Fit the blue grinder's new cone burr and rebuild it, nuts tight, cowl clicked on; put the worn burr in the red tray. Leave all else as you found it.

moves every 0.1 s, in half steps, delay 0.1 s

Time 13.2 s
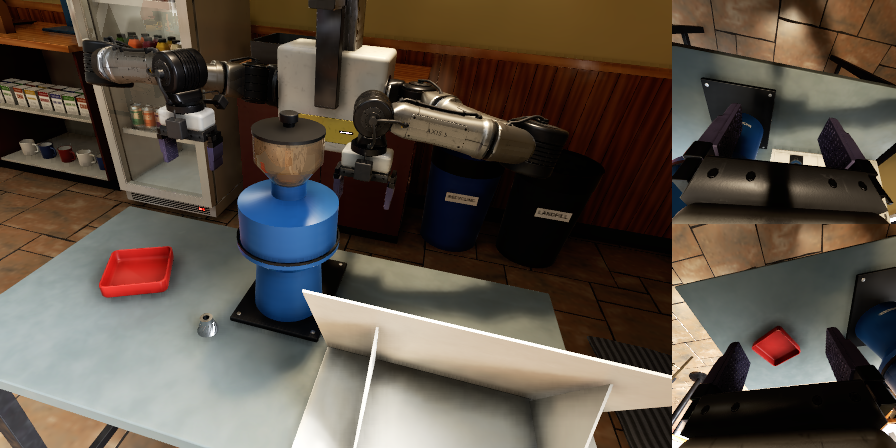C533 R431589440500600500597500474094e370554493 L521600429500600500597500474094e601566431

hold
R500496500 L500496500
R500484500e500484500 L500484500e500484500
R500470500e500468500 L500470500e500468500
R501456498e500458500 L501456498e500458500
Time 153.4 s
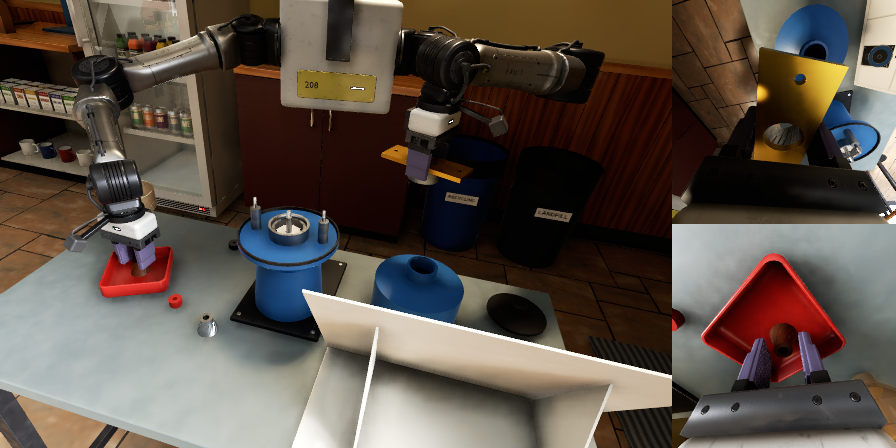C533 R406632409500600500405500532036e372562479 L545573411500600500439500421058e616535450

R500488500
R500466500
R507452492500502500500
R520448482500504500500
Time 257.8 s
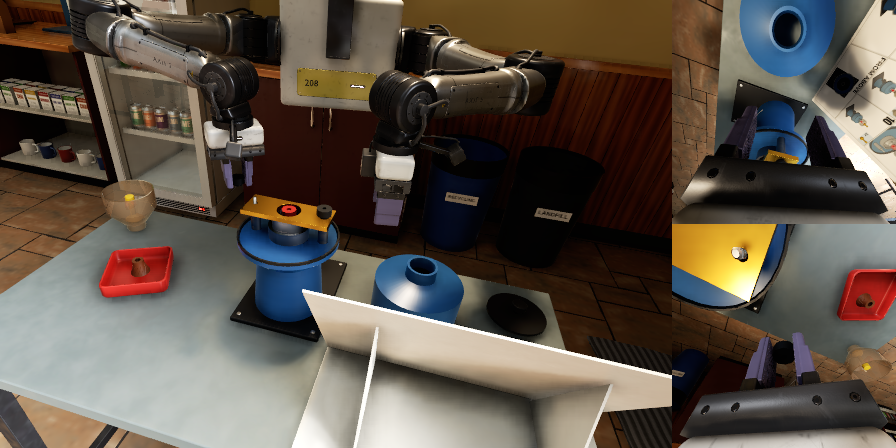C533 R461582412500600500410500456024e393526456 L529585390500600500515500401071e595539439

R547454421500482500500 L554540504500390500500
R542478429500488500500 L556546503500390500500
R528508452 L557556506500400500500
R515532474497496501500 L557562506502412501500
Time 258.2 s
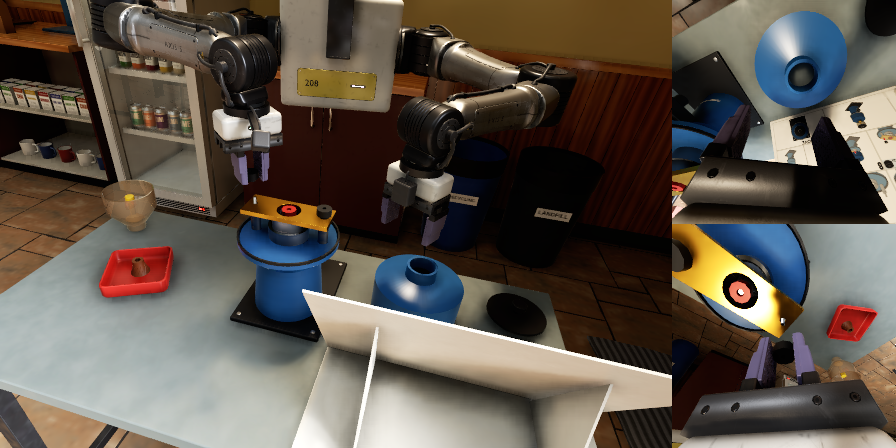C533 R470576398500600501415501447024e407526449 L541595391500600500581500442076e604545443

R503540490 L544556505502436501500
R501534498e502510497 L526544504500460500500e517516510
R500522500 L509526501498480499500e505504503
R500514500 L503514499500490500500
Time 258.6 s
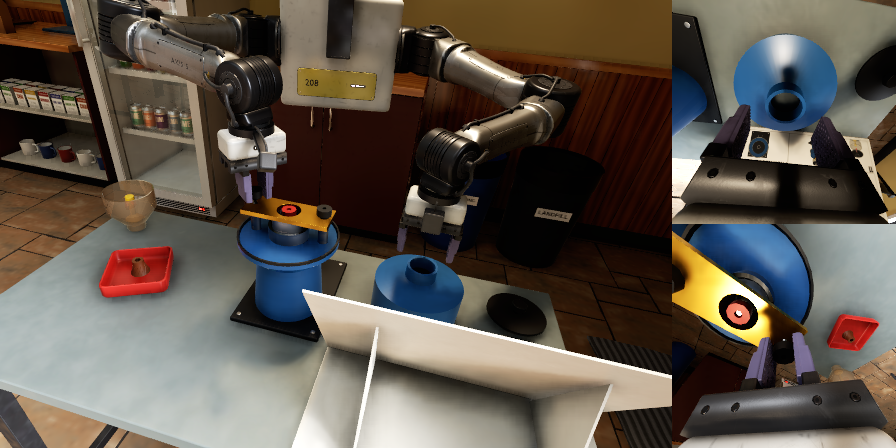C533 R471583396500600500416500446023e408528448 L547605392500600500596500473076e608549446

R500508500 L500506500
hold
L500500500
hold
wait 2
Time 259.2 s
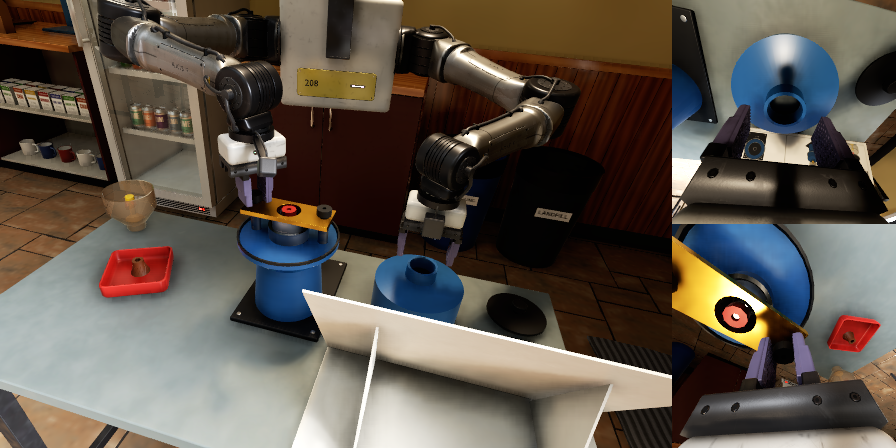C533 R471584396500600500416500446023e408529448 L547606392500600500597500474076e608550445

hold
R502502501500528500500 L502520501
R502502501500558500500 L502542501
R502502501500584500500 L502548501
R502502501500602500500 L500542500
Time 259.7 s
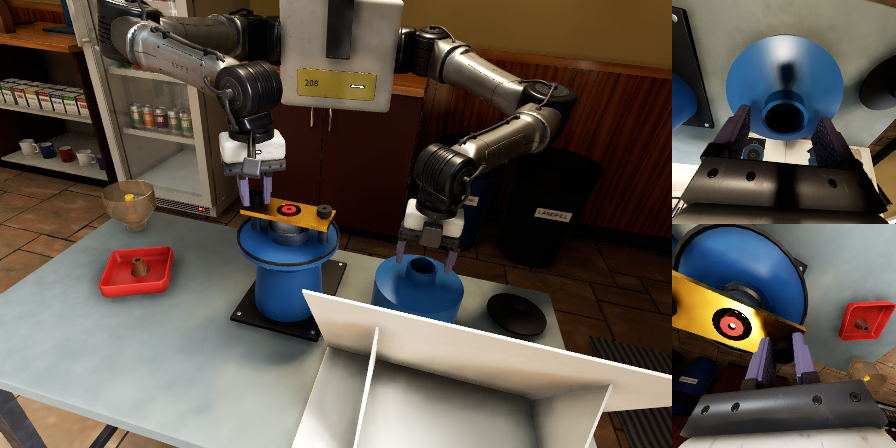C533 R471584396500600500402500482023e408529448 L547612392500600500597500474076e608554446

R502502501500610500500e500492504 L500528500
R502502501500610500500 L502516501500500500470
R502502501500612500500e504490500 L502506501
R503502499500612500500
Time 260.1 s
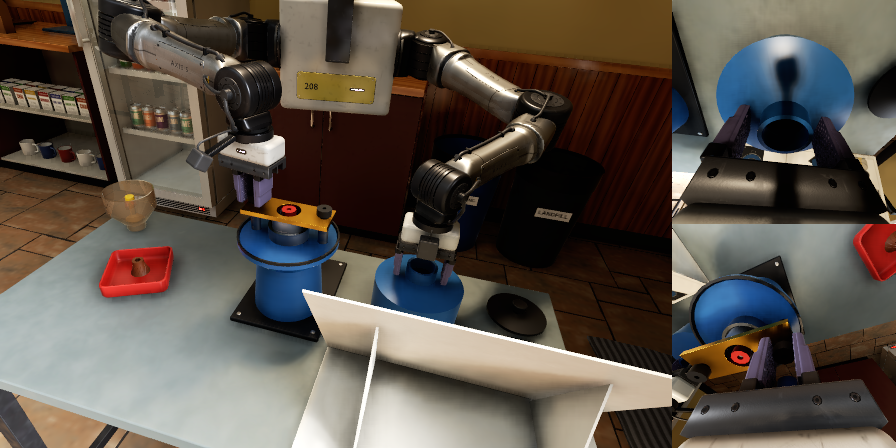C533 R470584396500600500420500560023e408527448 L547617392500600500597500474076e607557446

R504502500500610500500e504488500
R504502500500610500500
R504502500500612500500
R503502499500612500500e504486500
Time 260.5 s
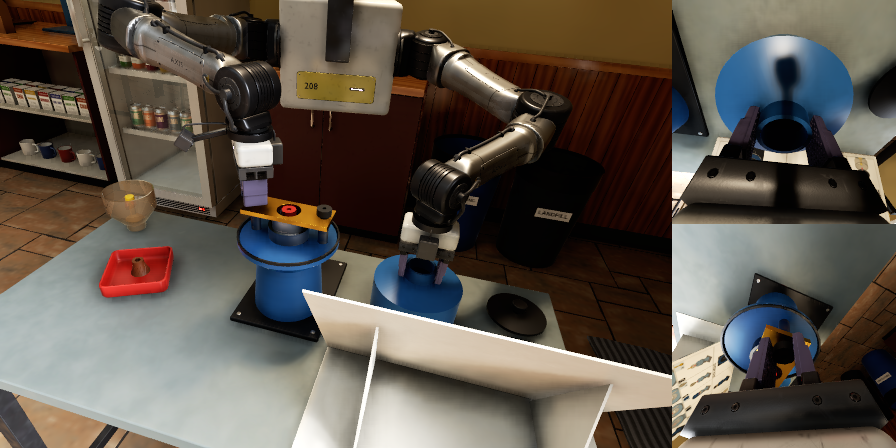C533 R470584397500600500490500600023e408525448 L547617392500600500597500474057e607557446

R504502498500610500500
R504502498500610500500
R504502498500610500500e506486501
R504502498500612500500
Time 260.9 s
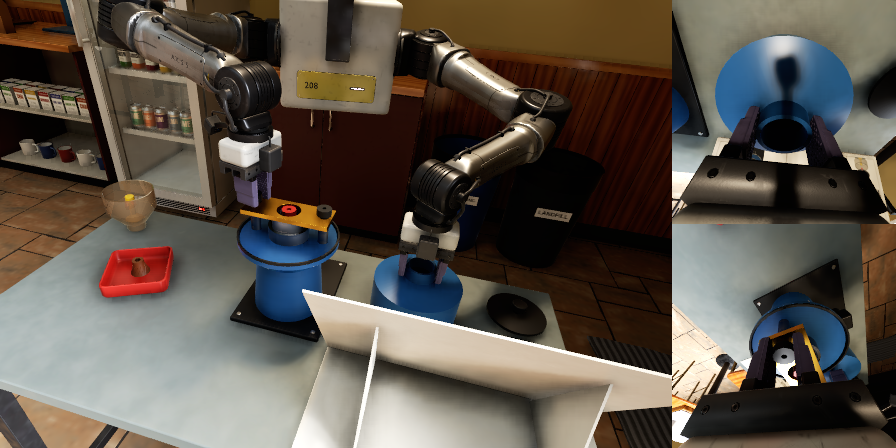C533 R470584397500600500566500575023e409522448 L547617392500600500597500474057e607557446

R504502498500612500500
R504502498500612500500e509484501
R502502497499610502500
R502502497499612502500
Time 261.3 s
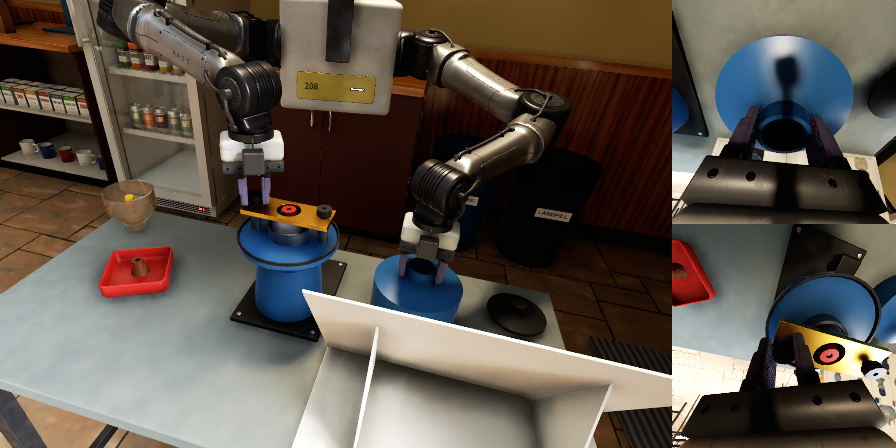C533 R470584397500600500600500502023e411519449 L547617392500600500597500474057e607557446

R502502497499612502500e509484501
R502502497500612500500
R502502497500610500500e513478501
R502502497499610502500
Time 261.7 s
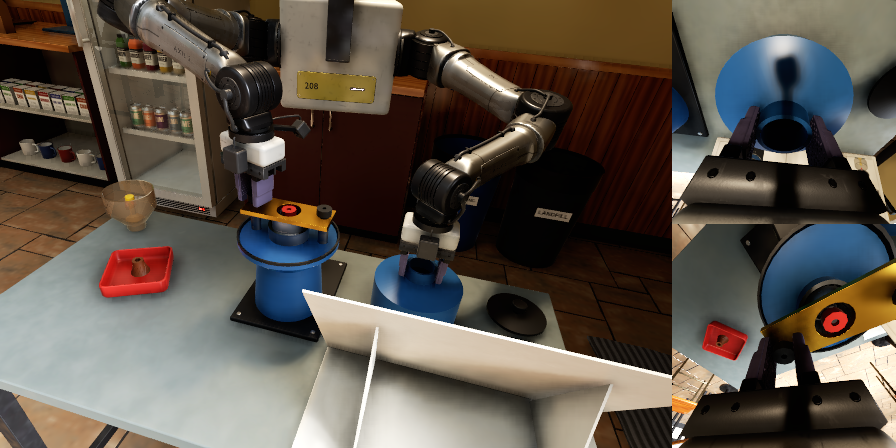C533 R471584397500600500569500427023e412515449 L547617392500600500597500474057e607557446

R501502498500612500500
R501502498500610500510e513482501
R501502498500592500508
R501502498500572500500
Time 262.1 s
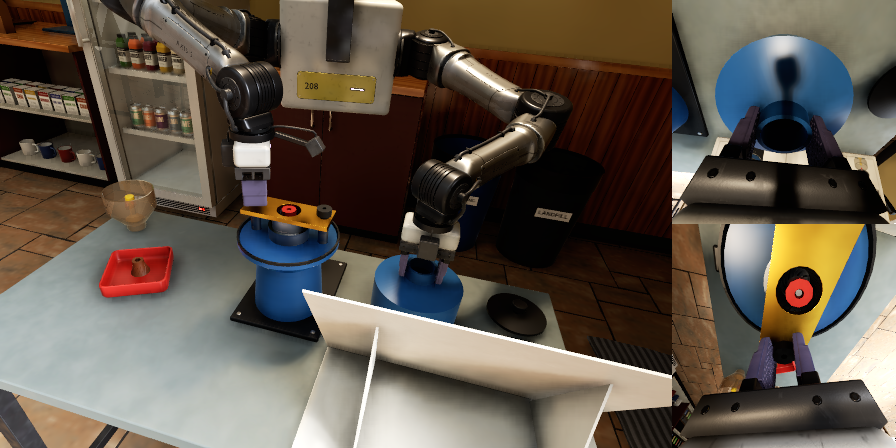C533 R471584397500600500499500400023e415511449 L547617392500600500597500474057e607557446

R501502498500540500500
R501502498500508500500
R500502500500474500500
R500500500500444500500e496506500
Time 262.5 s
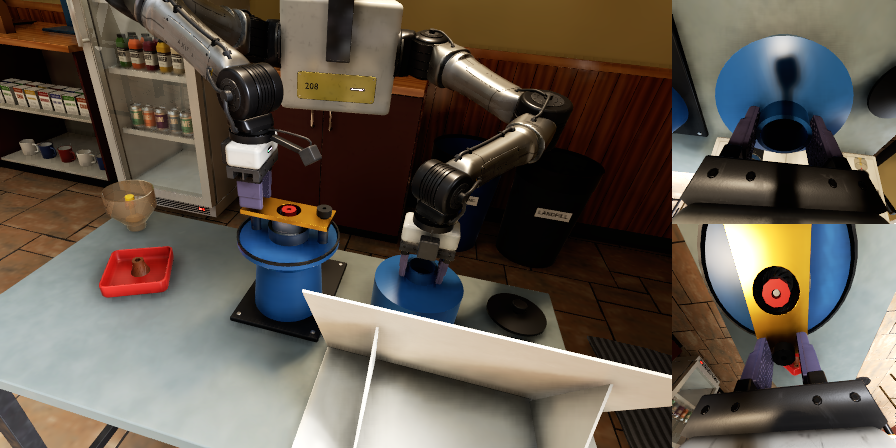C533 R471585396500600500489500401031e415512449 L548617392500600500597500474057e607557446

R498500499500416500500
R500498500500398500500
R500500500500392500500e489518498
R500500500500388500500
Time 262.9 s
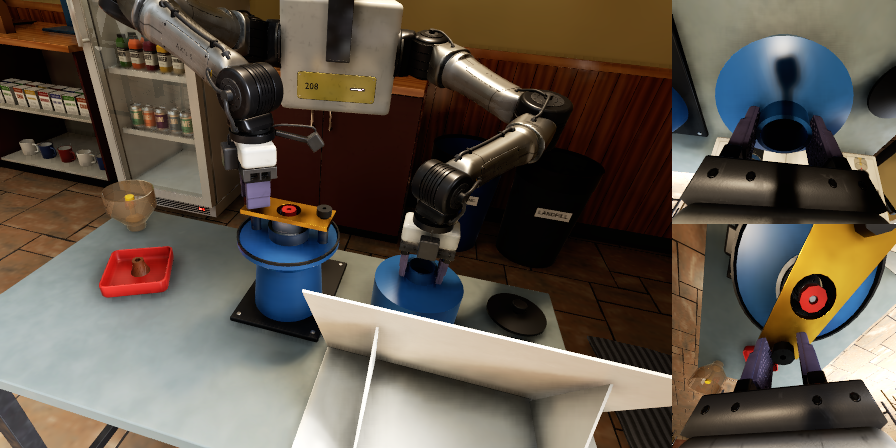C533 R471584396500600500556500417031e413515449 L547617392500600500597500474057e607557446

R498500499500388500500e492516498
R500500500500388500500
R500500500500388500500
R500502500500388500500e494514499
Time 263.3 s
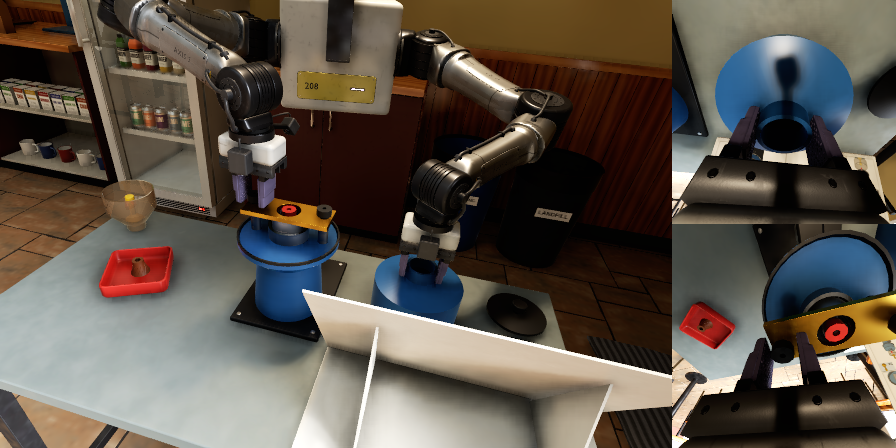C533 R471585397500600500599500486031e411519449 L547617392500600500597500474057e607557446

R500500500500388500500
R500500500500388500500
R500500500500390500500e494516499
R500498500500388500500
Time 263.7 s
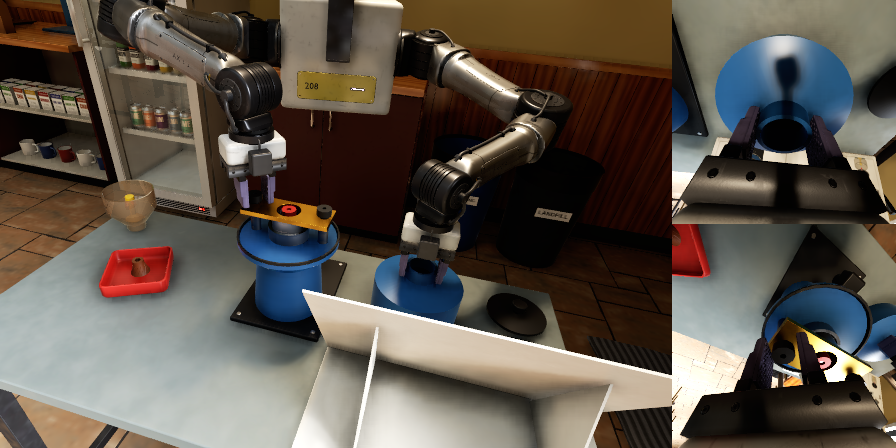C533 R471584396500600500577500564031e409522448 L547617392500600500597500474057e607557446

R500500500500388500500e498508499
R501502498500388500500
R501498498500388500500
R500500500500390500500e496512500
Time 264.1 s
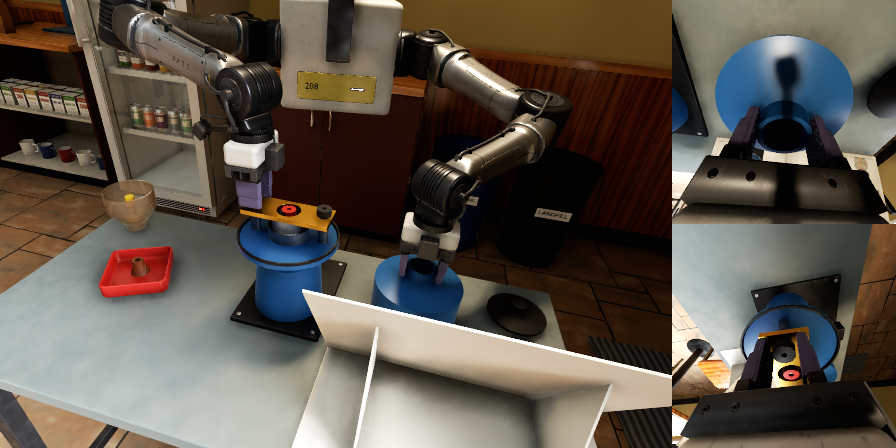C533 R471584396500600500504500600031e409525448 L548617392500600500597500474057e607557446

R500500500500390500500
R500500500498388499500e498506499
R500500500498388499500
R499500502500388500500
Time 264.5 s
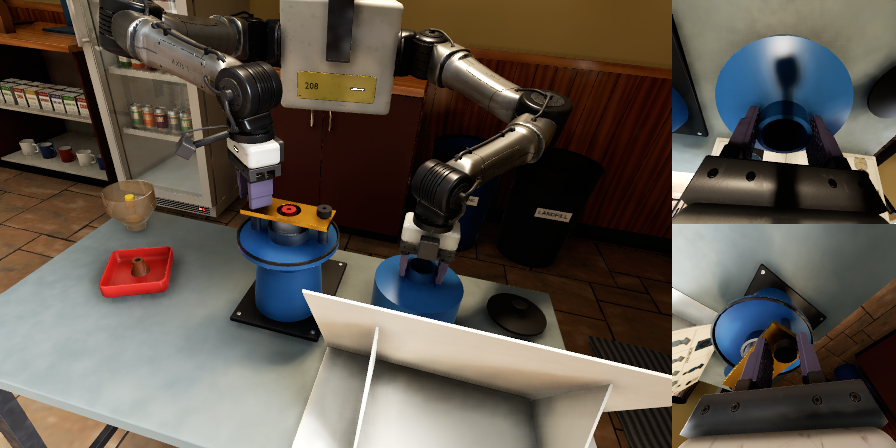C533 R471584396501600500429501571031e408527448 L548617392500600500597500474057e607557446

R500500500500388500500e498510499
R501500498500388500500
R500500500500388500500
R500500500500392500482e500504500
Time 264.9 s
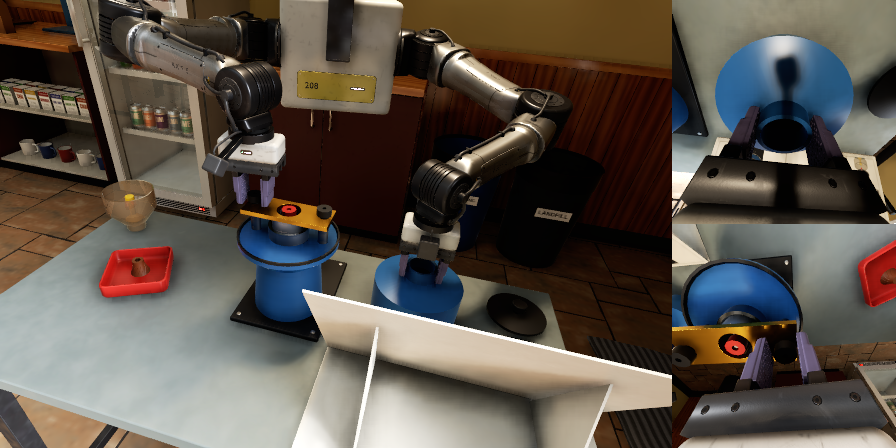C533 R471584396500600501400500495031e408530448 L547617392500600500597500474057e607557446

R500500500500408500500
R500498500500428500500
R500500500500458500500
hold
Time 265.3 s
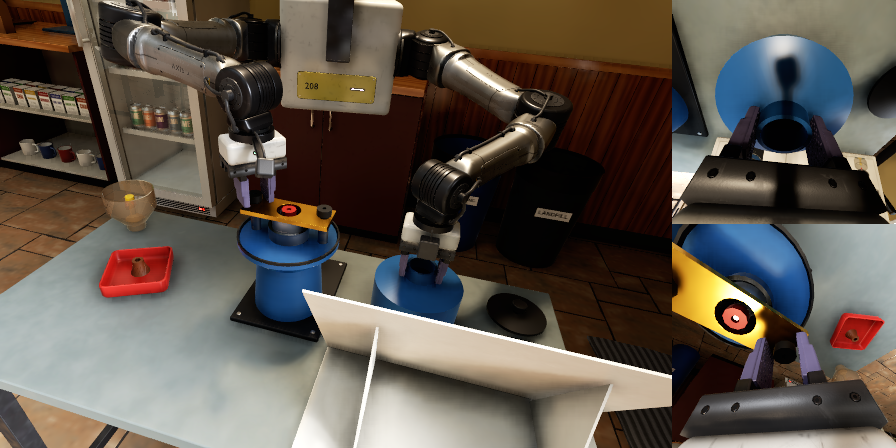C533 R471584396500600501417500445025e408530448 L547617392500600500597500474057e607557446

hold
hold
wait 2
R500500500500528500500
R502500501500558500500e499494502
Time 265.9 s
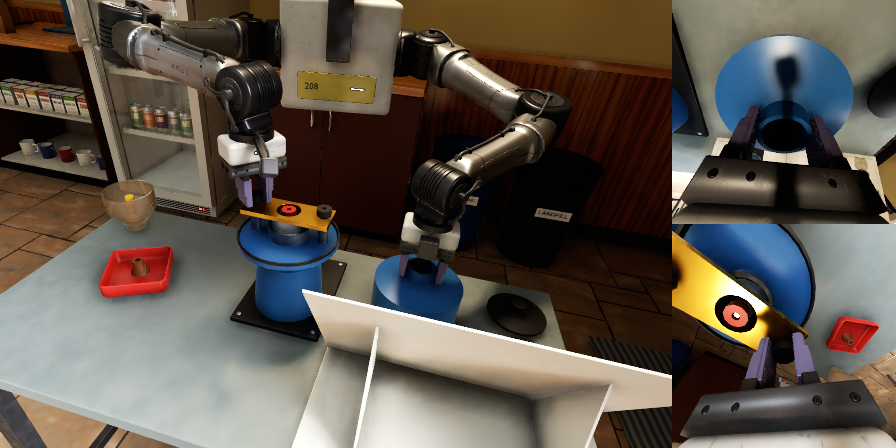C533 R471584396500600501413500451023e408531448 L547617392500600500597500474057e607557446

R502500501500584500500
R502500501500602500500e502488501
R502500501500610500500
R502500501500612500500
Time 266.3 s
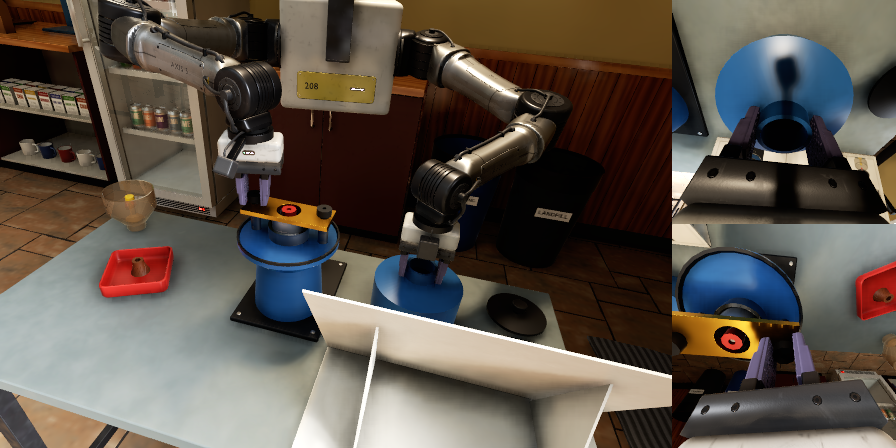C533 R470584396500600500402500520023e408529448 L547617392500600500597500474057e607557446

R502500501500612500500e502488501
R503500499500612500500
R503500499500612500500
R503500499500612500500e504488500
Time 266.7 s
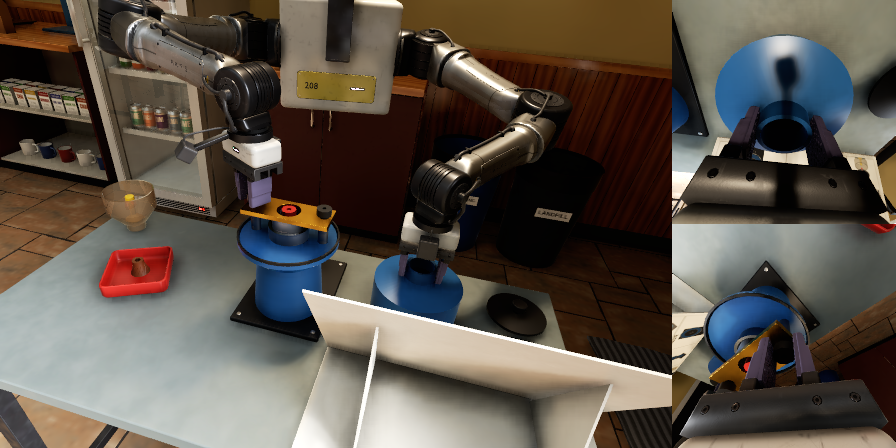C533 R470584396500600500449500586023e408527448 L547617392500600500597500474057e607557446

R503500499500612500500
R503500499500612500500e507484500
R504500498500612500500
R504500498500612500500
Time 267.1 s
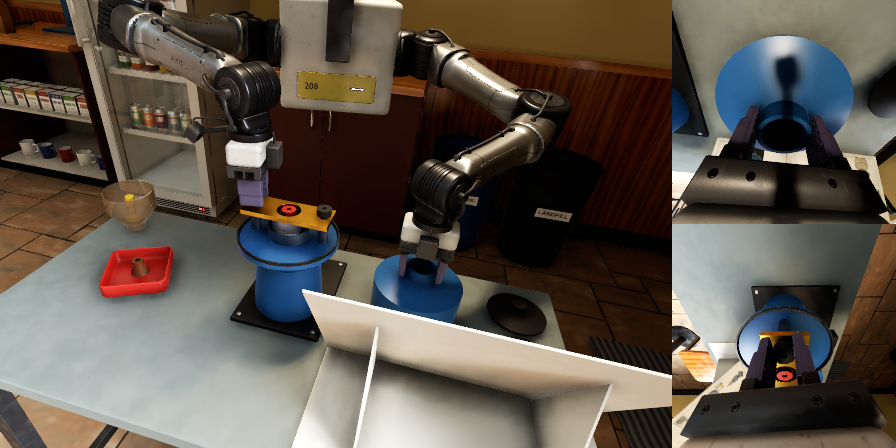C533 R470584397500600500529500596023e409524448 L547617392500600500597500474057e607557446

R504500498500612500500e507488500
R504500498500612500500
R504500498500612500500e510484499
R504500498500610500500
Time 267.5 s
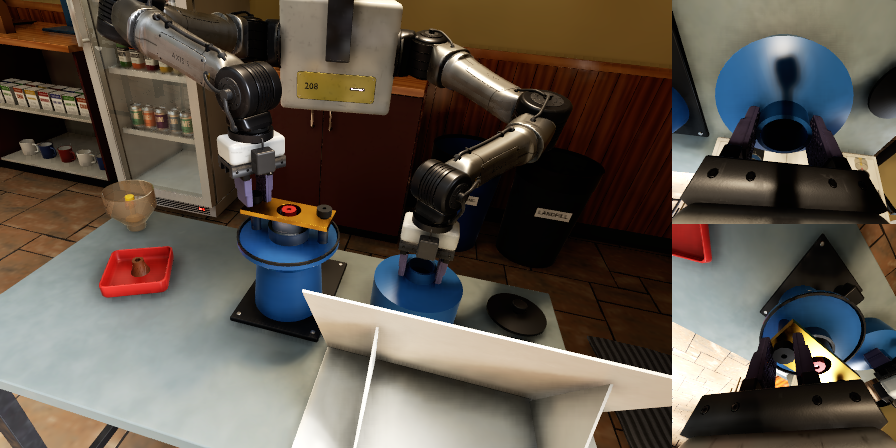C533 R470584397500600500590500543023e410521449 L547617392500600500597500474057e607557446

R502500497500612500500e509484501
R502500497500612500500
R502500497500612500500e509484501
R502502497500612500500
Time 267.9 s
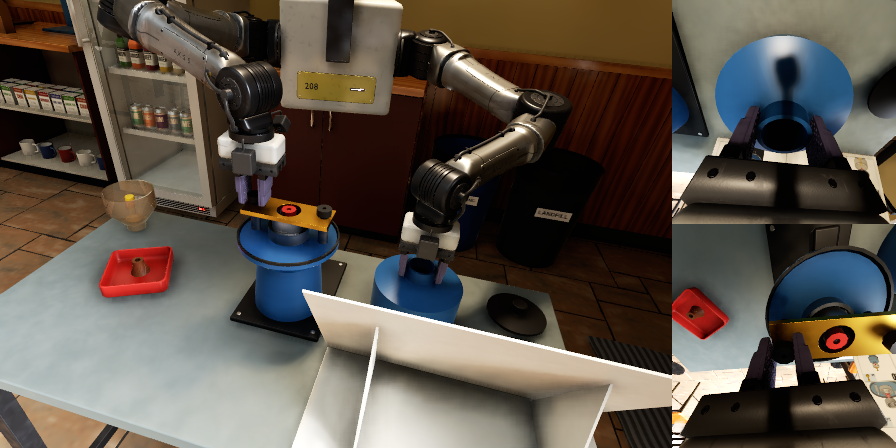C533 R471584397500600500592500462023e411518449 L547617392500600500597500474057e607557446

R502502497500612500500e512482500
R502502497500612500500
R501502498500612500500e512480503
R501502498500608500510
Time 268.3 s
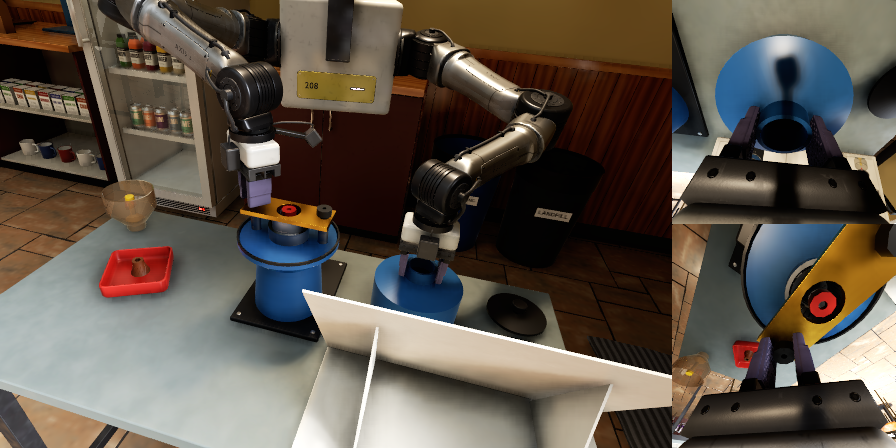C533 R471584397500600500534500406023e413514449 L547617392500600500597500474057e607557446

R501502498500594500508
R501502498500572500500
R501500498500542500500e507490500
R500500500500510500500
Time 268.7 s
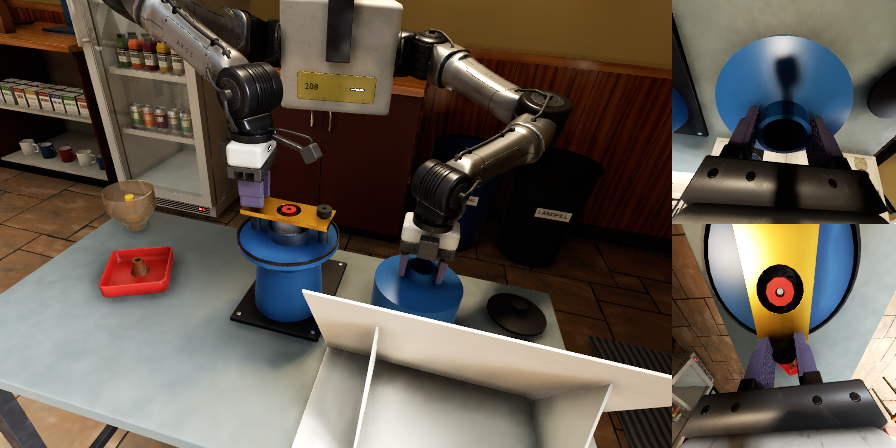C533 R471585397500600500481500402031e415511449 L547617392500600500597500474057e607557446

R500500500500474500500
R498500499500444500500
R500500500500416500500e492516498
R500500500500398500500
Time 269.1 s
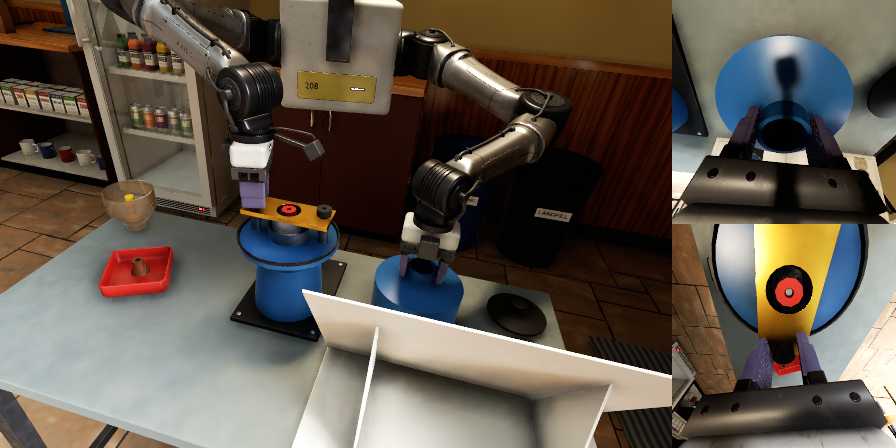C533 R471585396500600500518500402031e414513449 L547617392500600500597500474057e607557446

R500500500500390500500e492516498
R498500499500388500500
R500502500500388500500
R500500500500388500500e495516497
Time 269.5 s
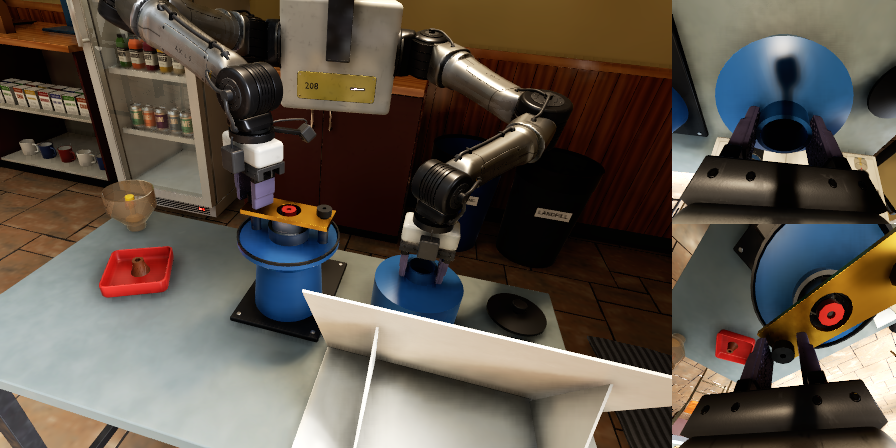C533 R471585396500600500585500447031e411518449 L547617392500600500597500474057e607557446

R500500500500388500500
R500500500500390500500
R500500500500388500500e494514499
R500500500500388500500
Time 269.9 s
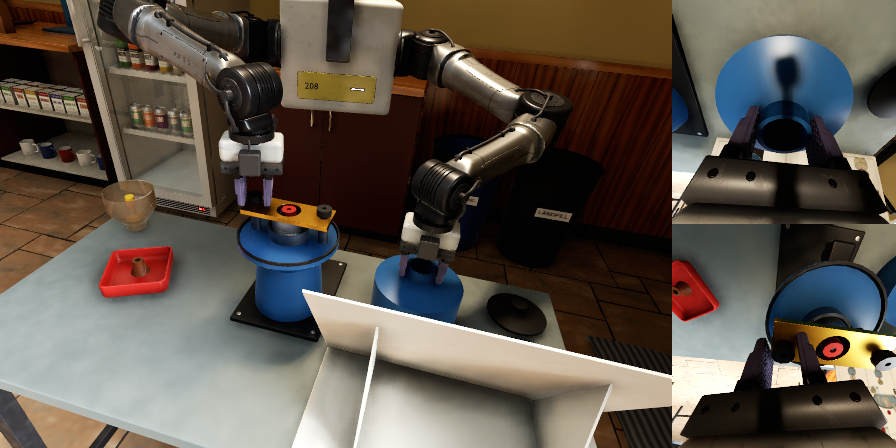C533 R471585397500600500596500527031e410521448 L547617392500600500597500474057e607557446

R501500498500388500500e496512500
R500500500500388500500
R500500500500388500500e496512500
R500500500500388500500
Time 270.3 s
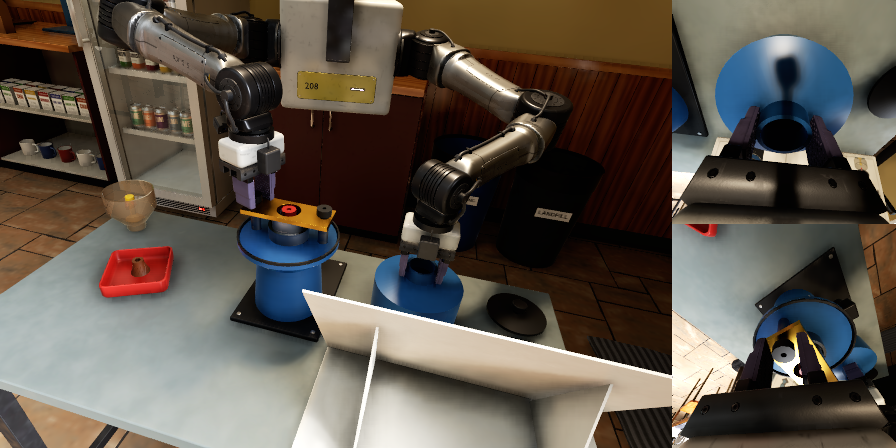C533 R471585397500600500544500590031e409524448 L547617392500600500597500474057e607557446

R500500500500390500500e498508499
R500500500500390500500
R500500500500388500500
R500502500500388500500e498510499
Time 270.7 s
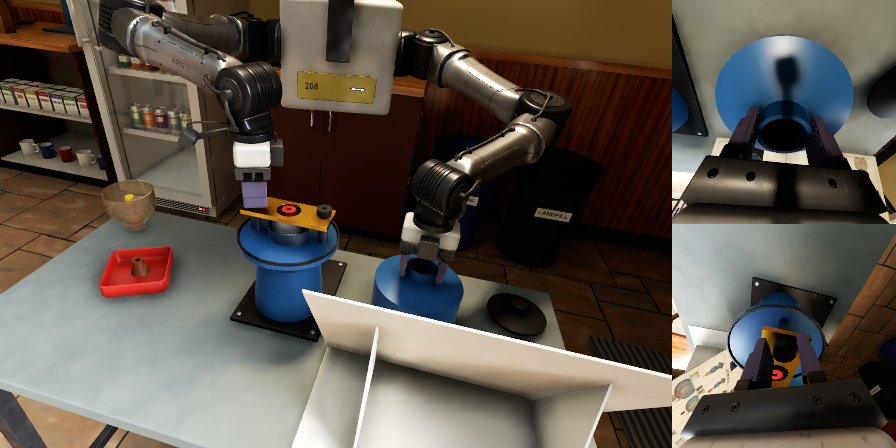C533 R471585397500600500464500593031e408527448 L547617392500600500597500474057e607557446

R500500500500388500500
R500500500500388500500
R500500500500388500500e497506501
R500500500498390499500
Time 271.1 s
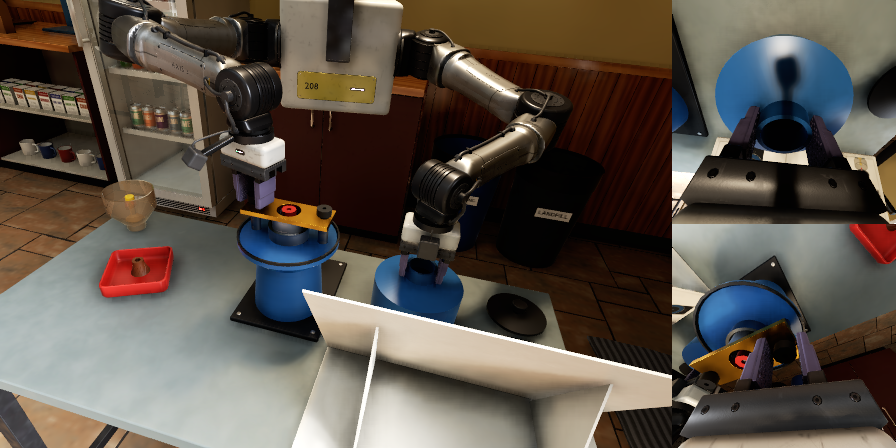C533 R471585397500600501407500536031e408529448 L548617392500600500597500474057e607557446

R501500498500388500500
R500500500500392500482e501506498
R502500501500406500500
R500500500500428500500
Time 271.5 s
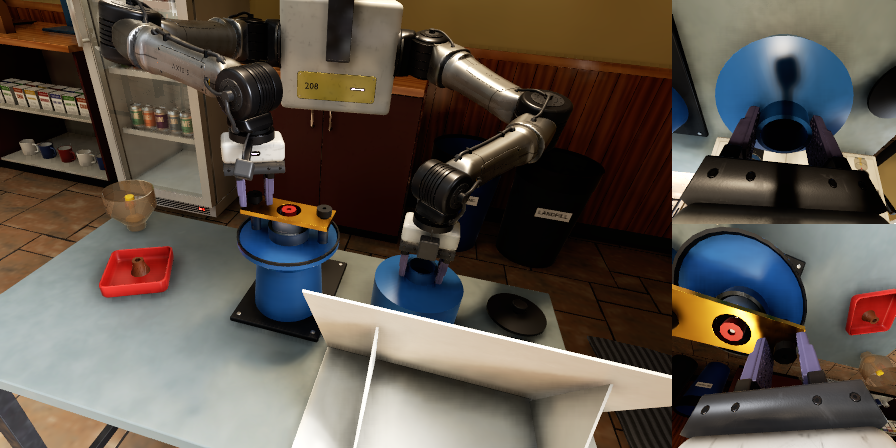C533 R471584397500600500408500460031e408530448 L547617392500600500597500474057e607557446

R500500500500460500500
hold
hold
hold
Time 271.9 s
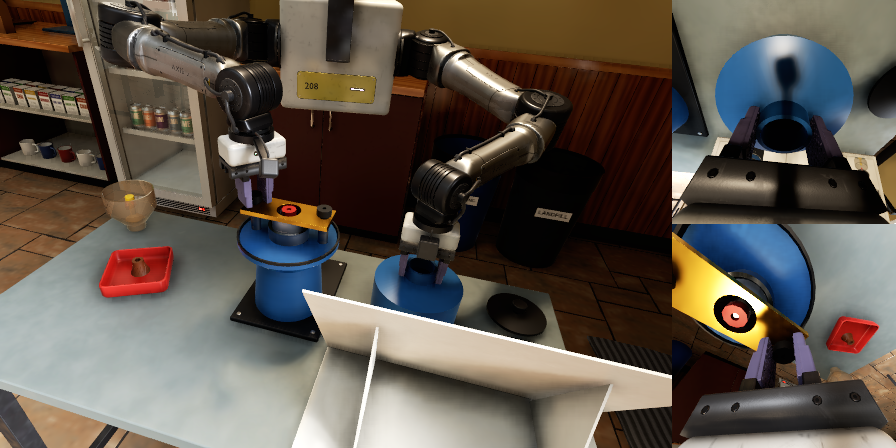C533 R471585397500600500417500445024e408531448 L547617392500600500597500474057e607557446

hold
R503500499500526500500
R503500499500558500500
R503500499498584499500e499492502
R503500499500602500500
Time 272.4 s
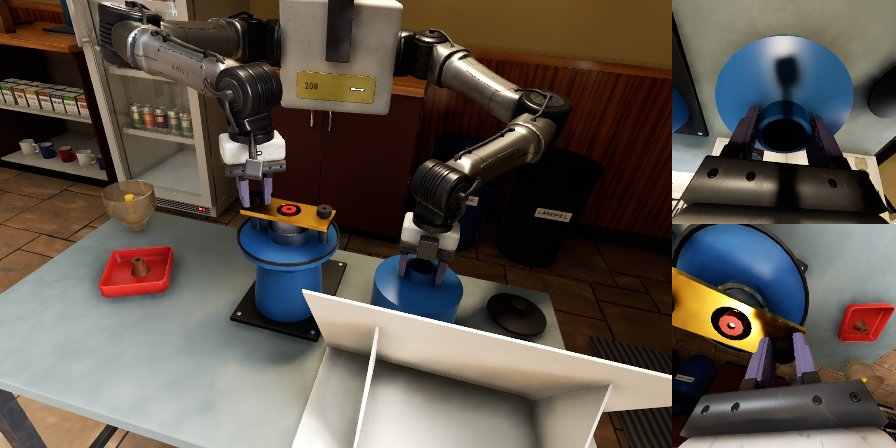C533 R471585396500600500402500479024e408530448 L547617392500600500597500474057e607557446

R503500499500610500500e502490501
R503500499500614500500
R503500499500614500500e501486503
R503500499500612500500
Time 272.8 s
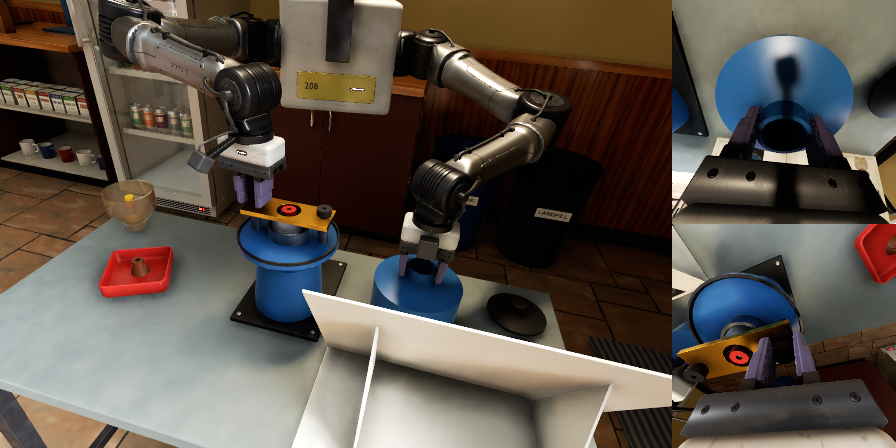C533 R470585397500600500419500558024e408528448 L547617392500600500597500474057e607557446

R503500499500612500500
R503500499500612500500e504486500
R503500499500612500500
R503500499500612500500
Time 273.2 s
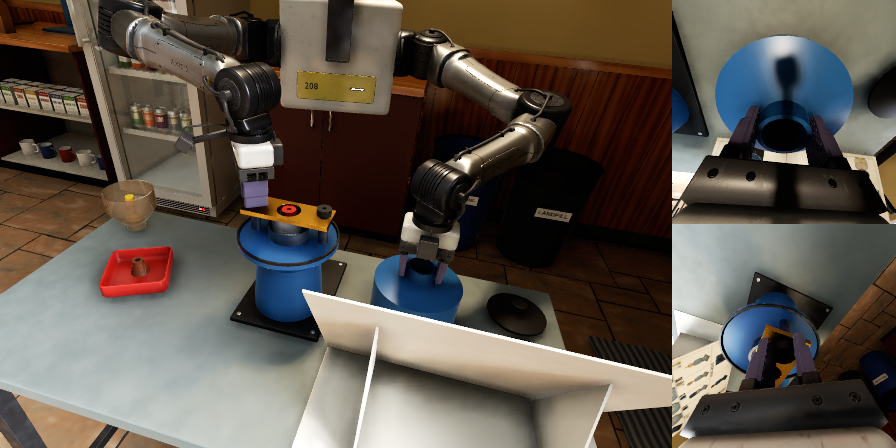C533 R470585397500600500488500599024e408526448 L547617392500600500597500474057e607557446

R503500499500612500500e504488500
R504500498500612500500
R504500498500612500500e507486500
R504500498500612500500
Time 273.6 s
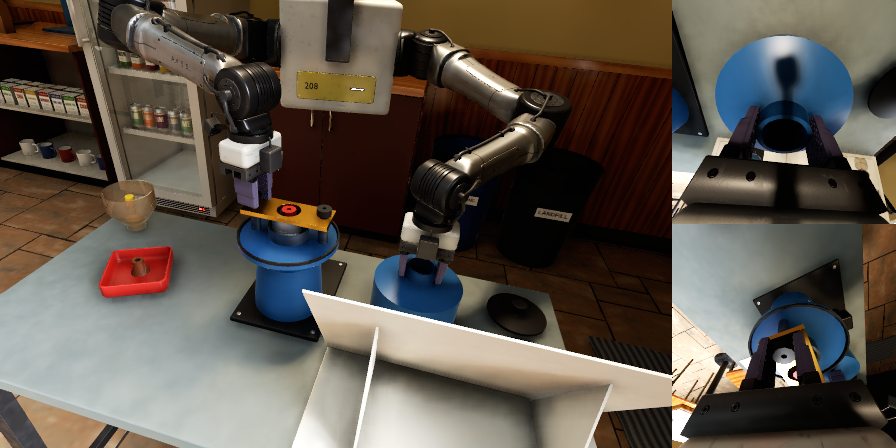C533 R470585397500600500565500576024e409523448 L547617392500600500597500474057e607557446

R504500498500612500500e509482501
R504500498500612500500
R502500497500614500500
R502500497500614500500e510484499
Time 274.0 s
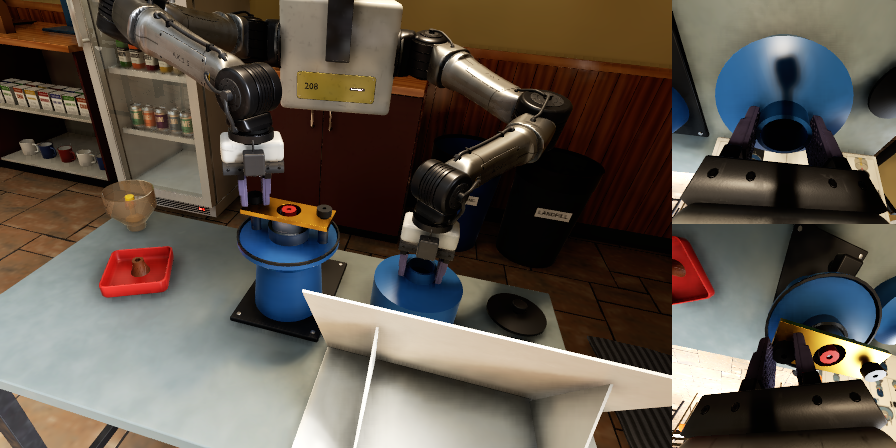C533 R470585397500600500600500503024e410520449 L547617392500600500597500474057e607557446

R502500497500612500500
R502500497500612500500e512482500
R502500497500612500500
R501500498500614500500e513480501
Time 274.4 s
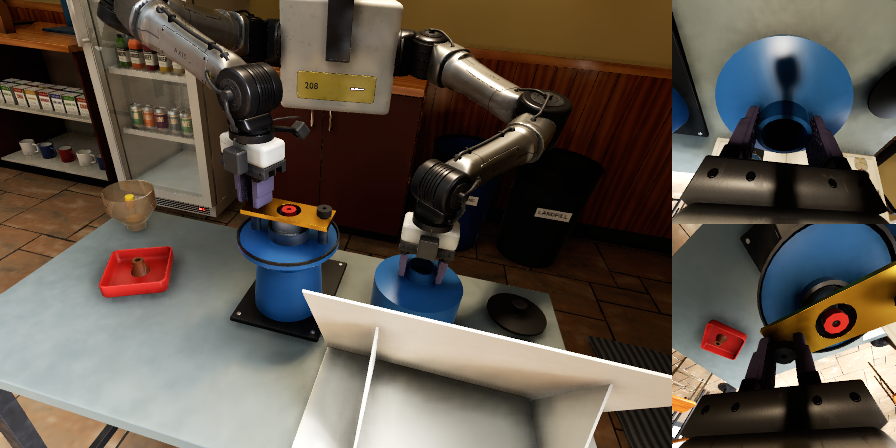C533 R471585397500600500569500428024e412517449 L547617392500600500597500474057e607557446

R501500498500612500500
R501500498500608500510
R501500498500594500507e511482502
R501500498500572500500
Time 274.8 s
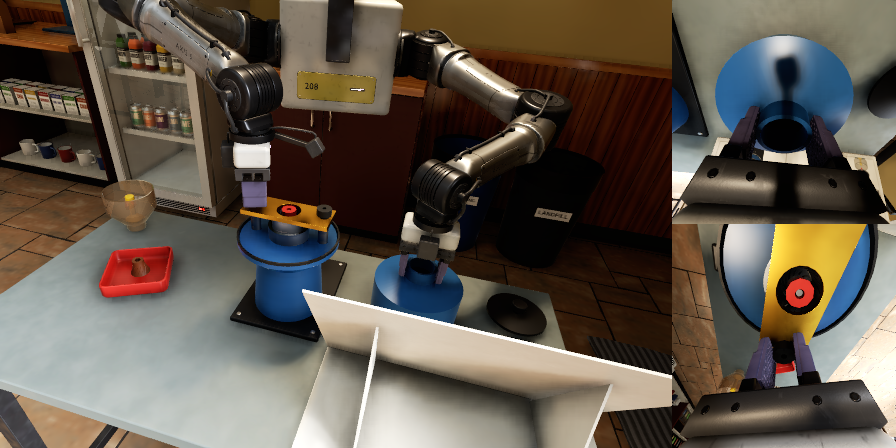C533 R471585397500600500499500400024e414513449 L547617392500600500597500474057e607557446

R501500498500542500500
R501500498500510500500
R500500500500474500500
R500500500500444500500e496506500
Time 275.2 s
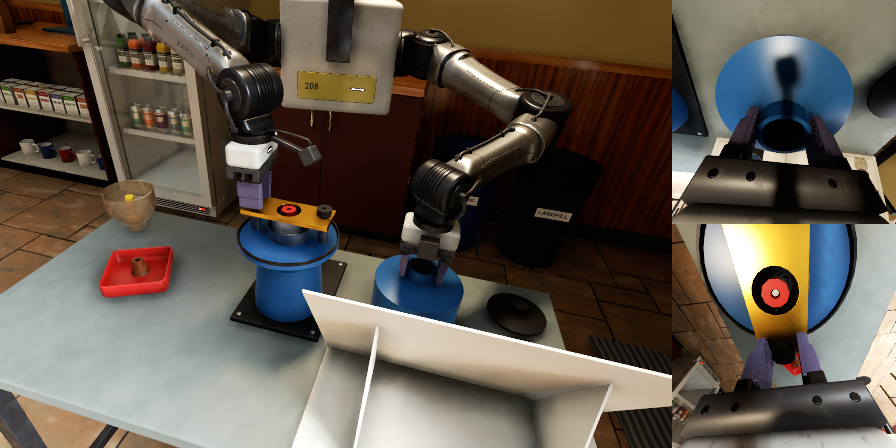C533 R471585396500600500489500401031e414512449 L548617392500600500597500474057e607557446

R500502500500416500500
R500500500500398500500
R499500502500390500500e490520497
R500500500500388500500
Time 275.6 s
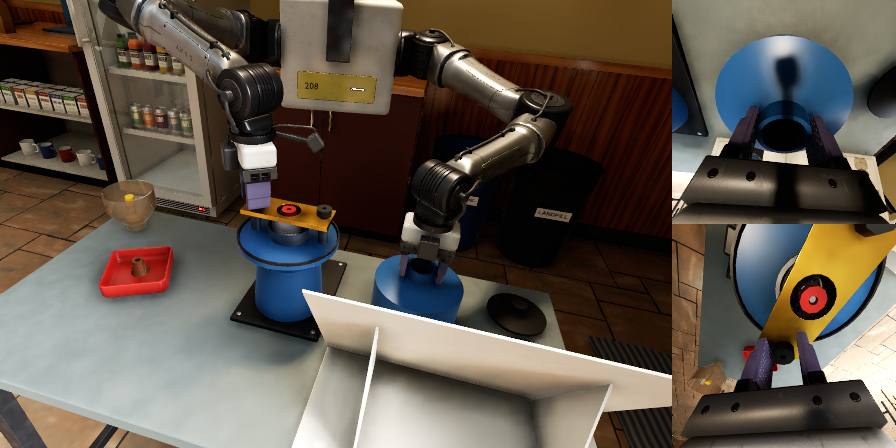C533 R471585397500600500556500417031e412516449 L548617392500600500597500474057e607557446

R500500500500388500500e492518498
R498500499500390500500
R500500500500388500500e494514499
R501500498500388500500
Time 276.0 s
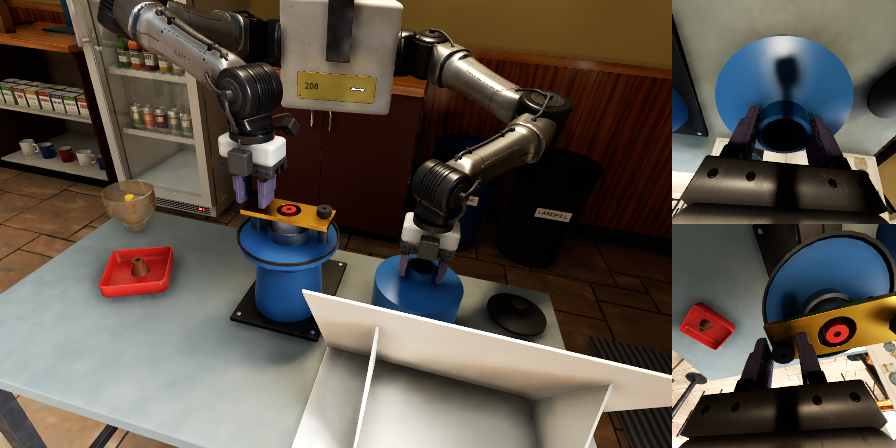C533 R471585396500600500599500486031e410520449 L547617392500600500597500474057e607557446

R500500500500388500500
R500502500500388500500e497512498
R500500500500388500500
R500500500499388502500
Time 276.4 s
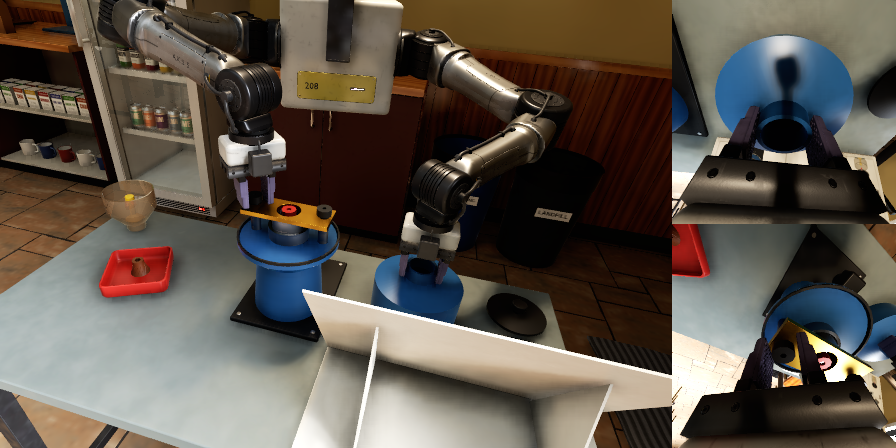C533 R471585396500600500577500564031e409523448 L547617392500600500597500474057e607557446

R500502500499390502500e496514500
R500500500500390500500
R500500500500388500500e498508499
R500500500500388500500
